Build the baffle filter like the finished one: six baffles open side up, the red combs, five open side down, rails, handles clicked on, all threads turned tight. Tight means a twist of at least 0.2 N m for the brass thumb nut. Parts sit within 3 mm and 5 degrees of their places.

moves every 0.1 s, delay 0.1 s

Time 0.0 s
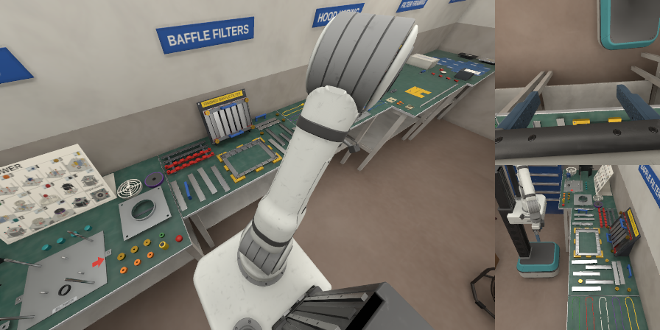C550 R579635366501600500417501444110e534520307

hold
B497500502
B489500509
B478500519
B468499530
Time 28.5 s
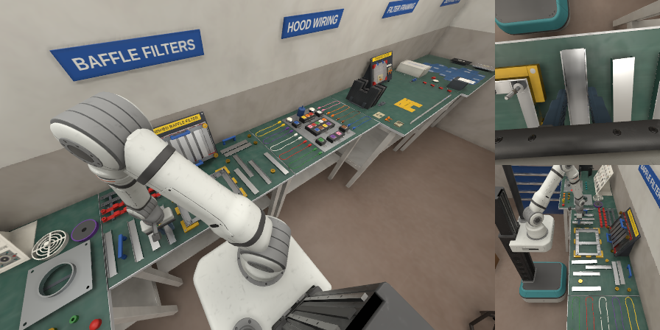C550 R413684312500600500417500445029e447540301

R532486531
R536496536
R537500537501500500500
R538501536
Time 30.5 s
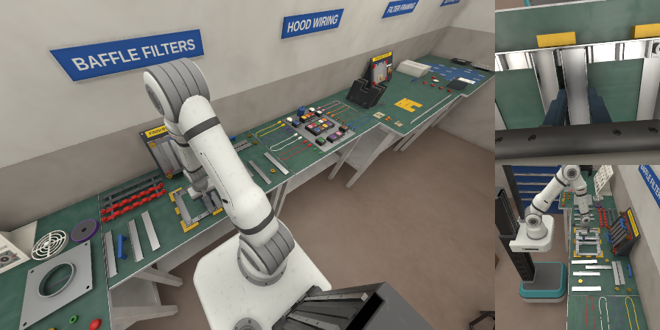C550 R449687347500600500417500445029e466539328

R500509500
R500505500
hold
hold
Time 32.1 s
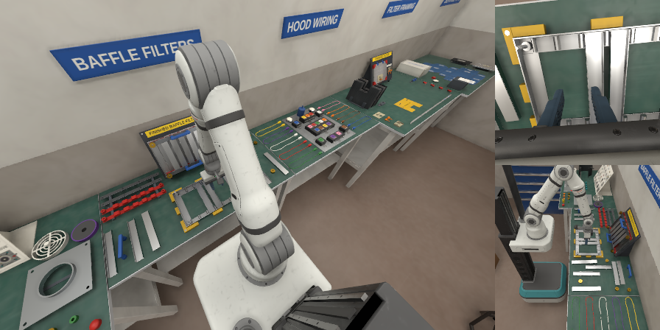C550 R464675363500600500417500445040e482532328

R537505537
R537505537
R536506537
R535505538
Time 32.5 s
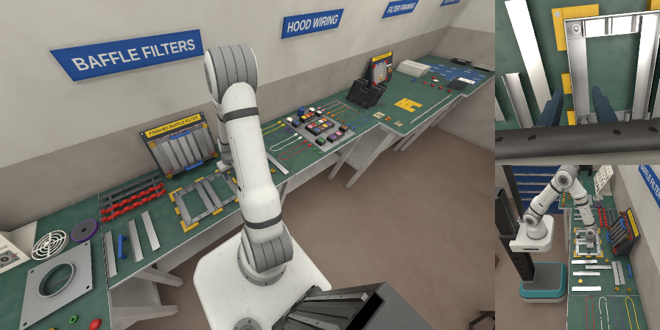C550 R480678379500600500417500445040e492535338

R535505537
R535505536500501500500
R530504530
R521503522
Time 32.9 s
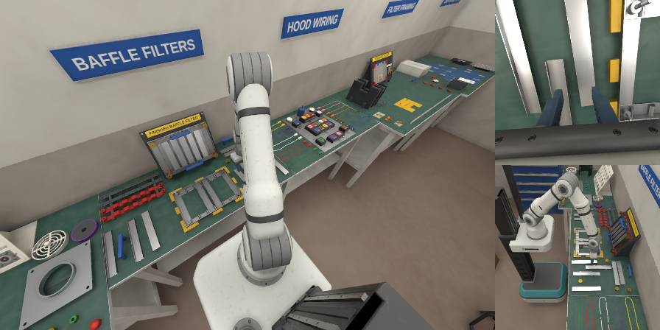C550 R495680394499600500416499445040e501541346

R512501512
hold
R501500501
hold
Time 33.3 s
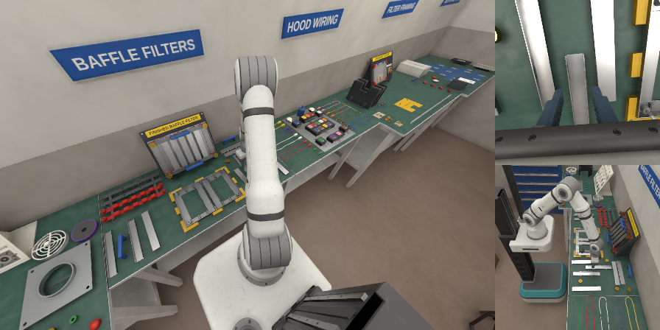C550 R500680398500600500416500445040e505543349

hold
R498504503
R496510505
R496518505500499500500
R497523504
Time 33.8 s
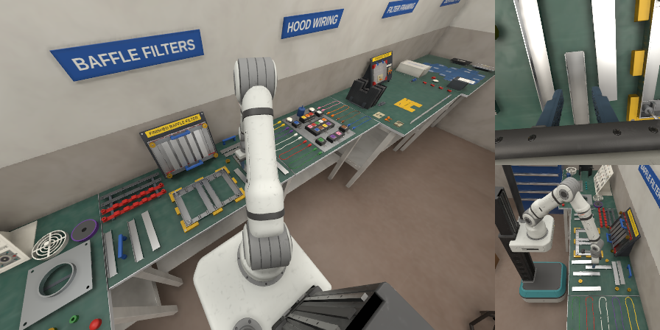C550 R499682400500600500416500445040e504545351

R498520503
R499514501
hold
R500501499
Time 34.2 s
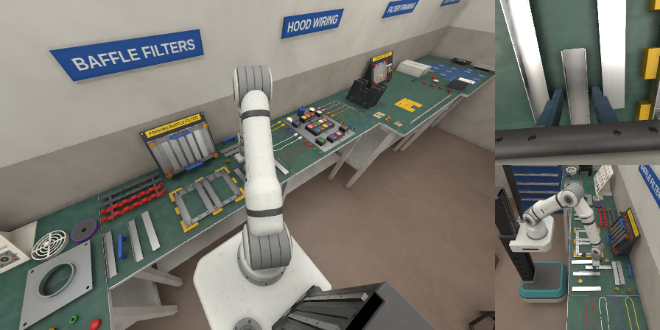C550 R498690401500600500417500445040e503551356

hold
R500500500500500500484
hold
hold
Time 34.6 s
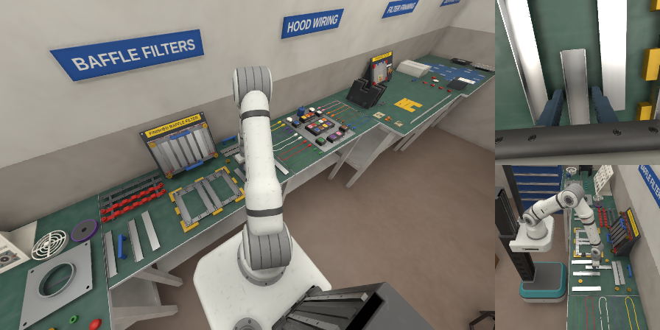C550 R498691401500600500417500445040e503551356

hold
hold
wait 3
R500492500
R499482498
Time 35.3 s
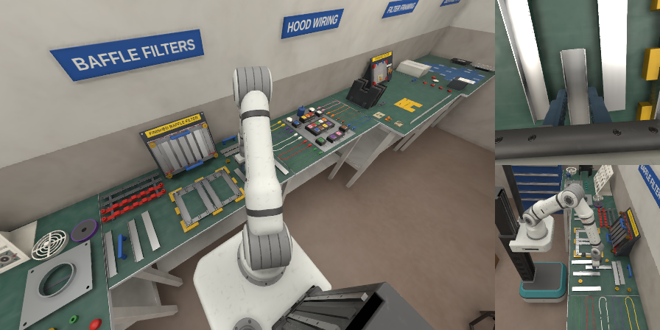C550 R498691401500600500417500445029e503551356

R495469493
R489464485
R480472473
R473486463
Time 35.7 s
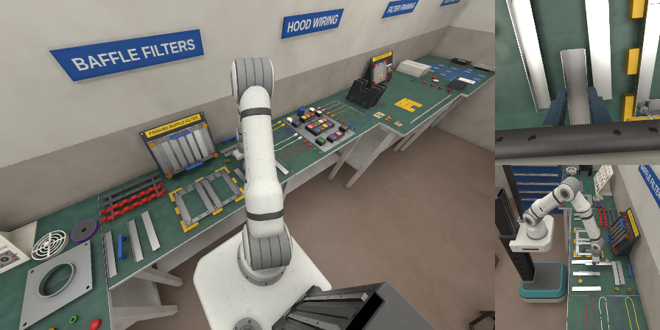C550 R496682399500600500417500445029e502543349

R469496459500500500500
R469500458
R469501457
R469501458
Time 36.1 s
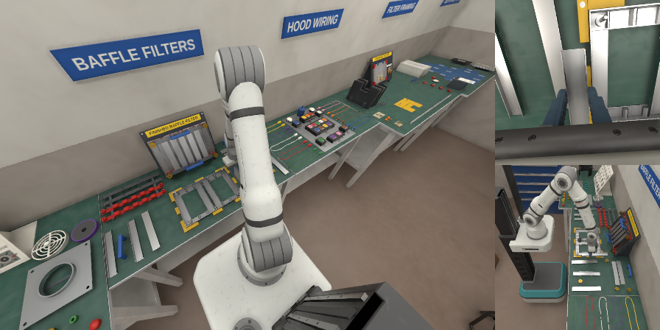C550 R483677381500600500417500445029e495536339

R469501459
R471501461
R478501469
R486501480
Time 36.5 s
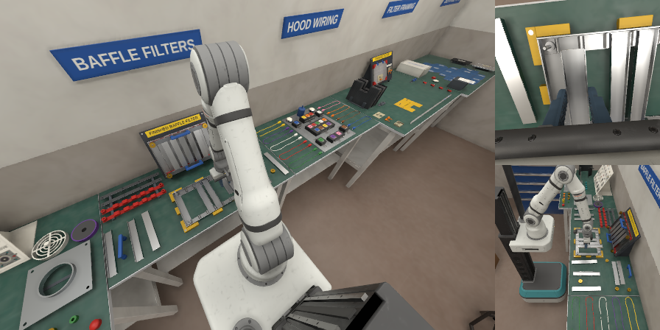C550 R470677364500600500417500445029e486533332

R494500491
R498500498
hold
R500500500
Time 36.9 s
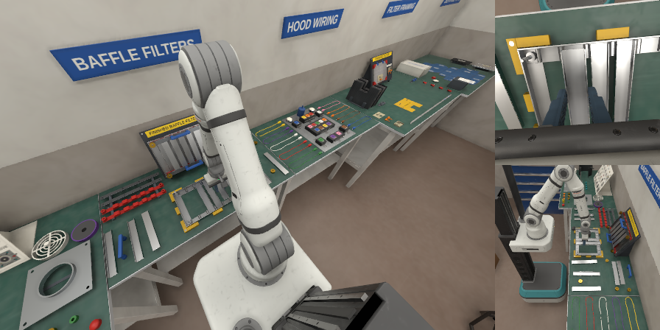C550 R466677359500600500417500445029e483532329

R500500500
R500505500
R501512500
R501519500
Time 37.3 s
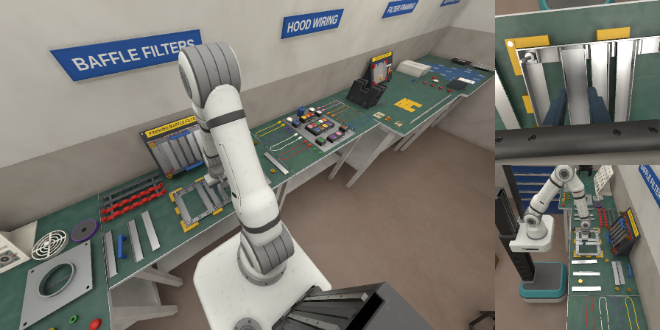C550 R466679359500600500417500445029e483533330

R501523500
R500520500501500500500
R500514500
R500510500
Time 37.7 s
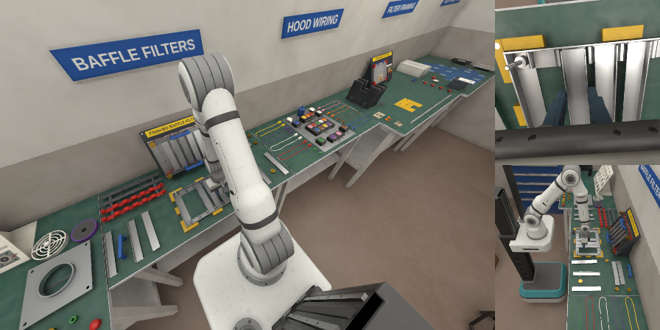C550 R467687359500600500417500445029e479539337

R500508500
R500505500
hold
hold
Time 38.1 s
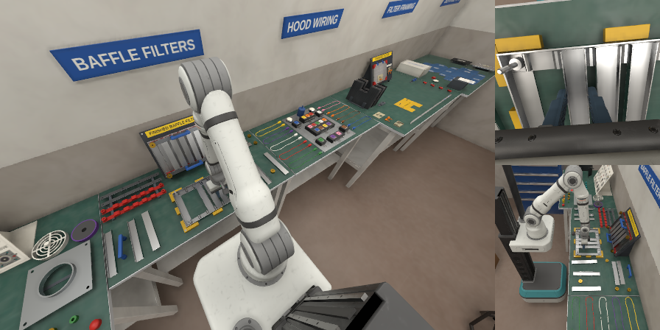C550 R466690359500600501417500445029e477541339

R500500500
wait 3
R500500500500500500510
R500500500500500500503
R500497500
R500489500
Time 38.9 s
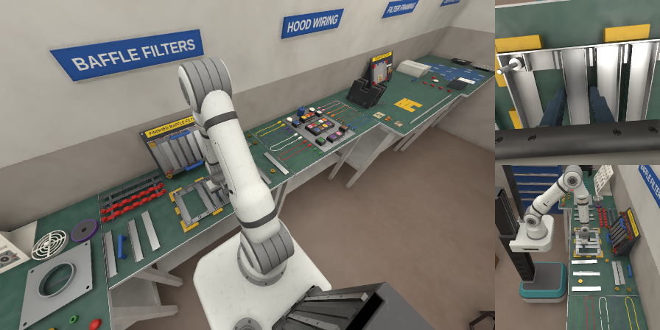C550 R466690359500600501417500444034e478541339

R496477497
R489464491
R480462484
R468474474
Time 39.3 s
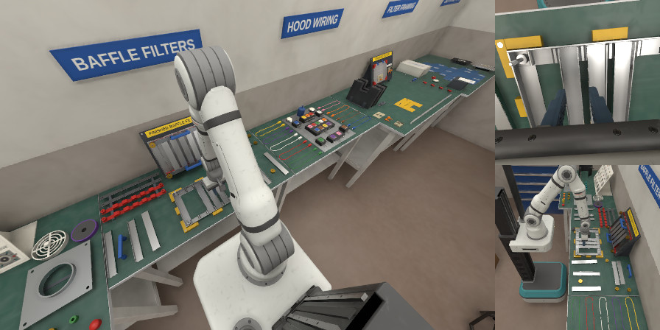C550 R463679356500600501417500445032e480535331

R459490468499500499508
R455500466
R455504465
R455504465
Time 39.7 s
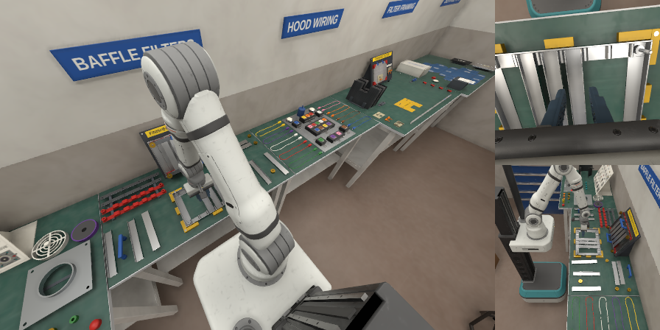C550 R446675343501600501417501445037e473530319

R454504465500501501500
R454505465
R455505465
R455505465
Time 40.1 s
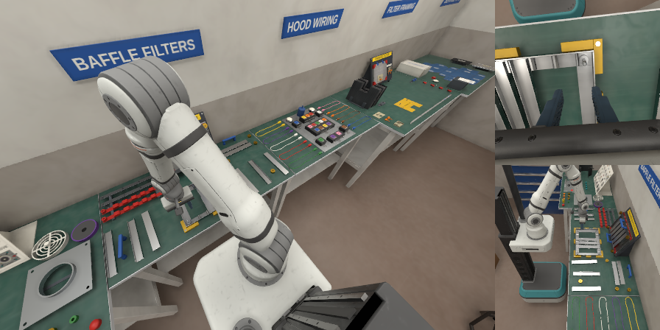C550 R427677329500600501416501445040e462533310

R454505465
R454505465
R454505465
R455504465
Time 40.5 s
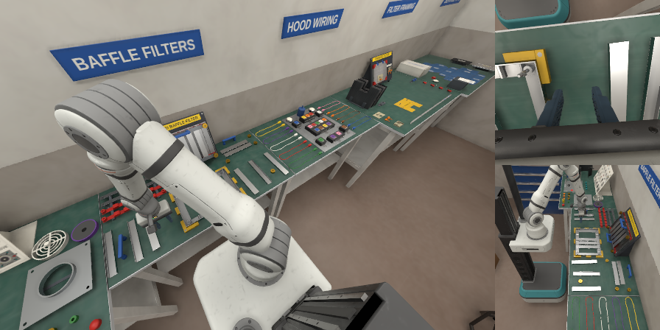C550 R408678314500600501416501445040e451537301

R455504465
R455504465
R459504469
R470503477
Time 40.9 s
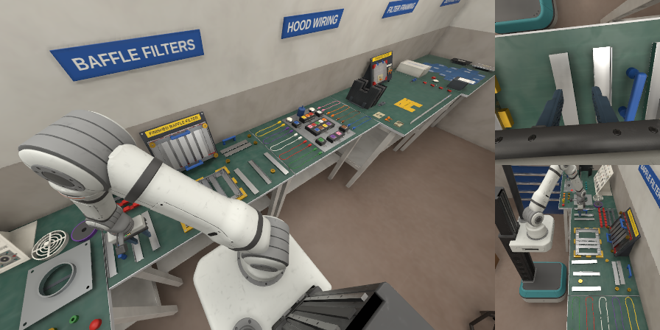C550 R389680299500600501416500445040e441544292

R482502486
R492501493
hold
hold
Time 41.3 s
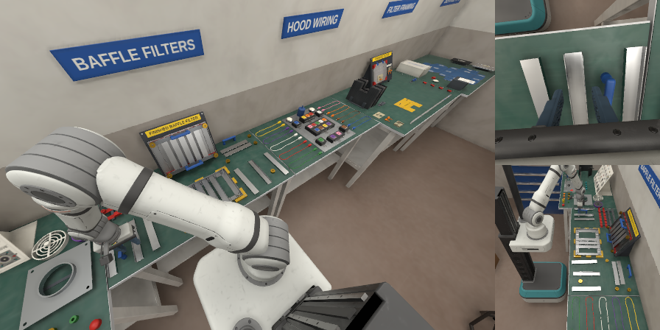C550 R382681294500600500416500445040e437548287

hold
hold
R499504503
R498510506500499500500
R498518506
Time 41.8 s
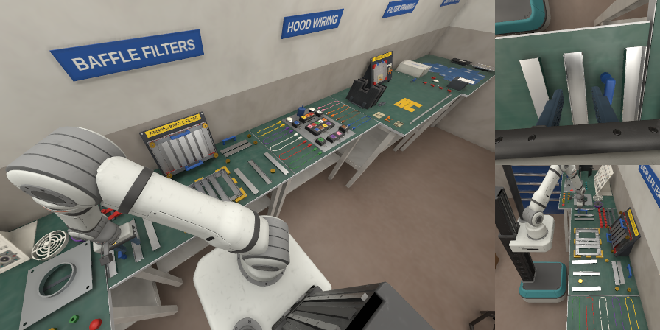C550 R382681294500600500416500445040e436548288

R498522504
R499519502
R500513501
R500506500
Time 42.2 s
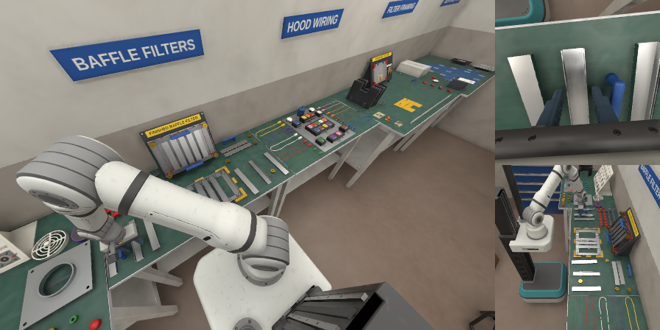C550 R381689296500600500417500445040e432554289

R500502500
hold
R500500500500500500484
hold
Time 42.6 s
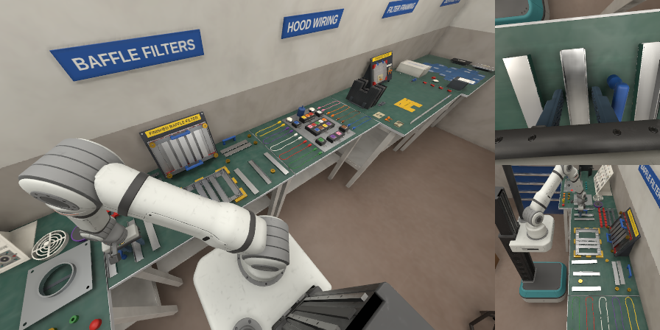C550 R381691296500600500417500445040e431555289

hold
hold
hold
hold
R501489500
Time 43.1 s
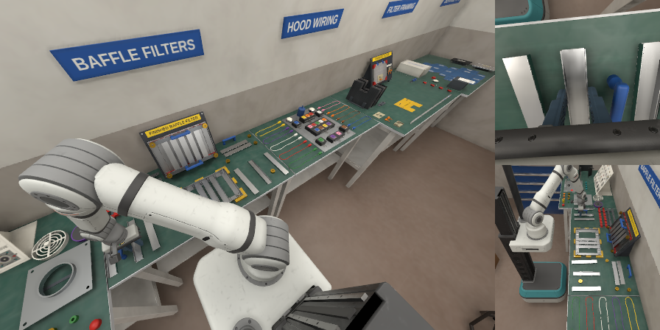C550 R381691296500600500417500445029e431555289

R503479502
R512470510
R524469519
R536478527
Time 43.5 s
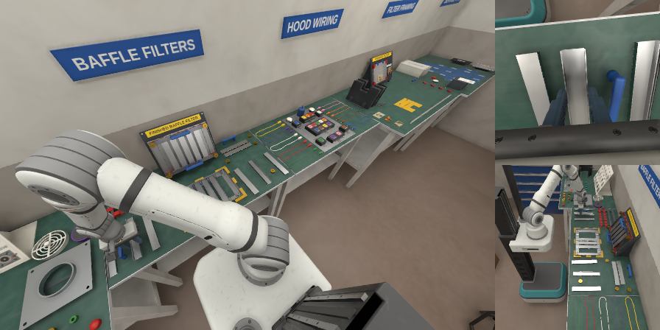C550 R383684298500600500417500445029e436549290

R543491533
R546499535
R546500536
R547499535
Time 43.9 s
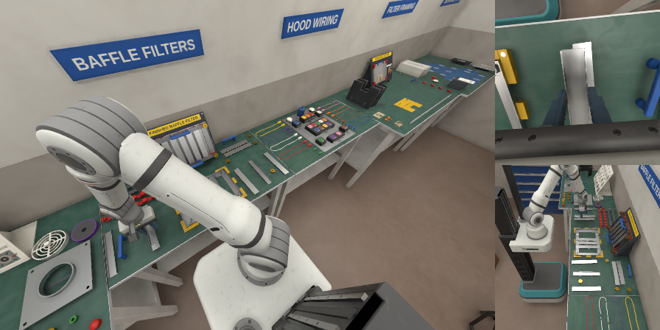C550 R400678311499600500417499445029e446540297

R546499535
R546499535
R546499535
R546499535
